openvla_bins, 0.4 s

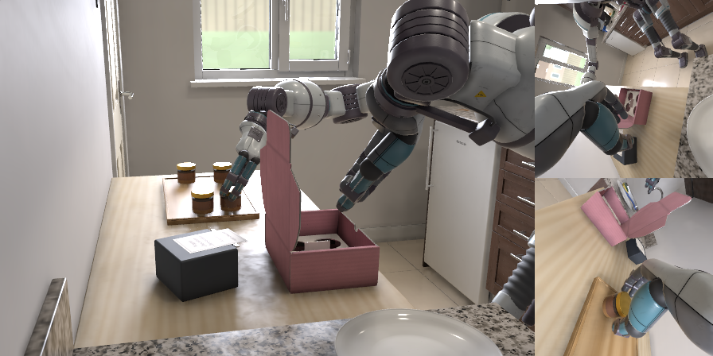R -86 27 1362, -47 87 17, -1 18 -98, 64, tips 21 16 153, 30 100 155, 5 100 154. L 119 20 767, -49 77 42, -38 24 -89, 36, tips 22 -30 153, 30 -86 154, 6 -87 154. Base. Camera 445, 0 -97 -26

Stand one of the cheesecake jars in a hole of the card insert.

128 130 128 128 128 128 138 128 128 128 128 128 128 128 128 128 128 128 128 128 128 128 78 128 128 128 128 128 128 128 128 128 128 128 128
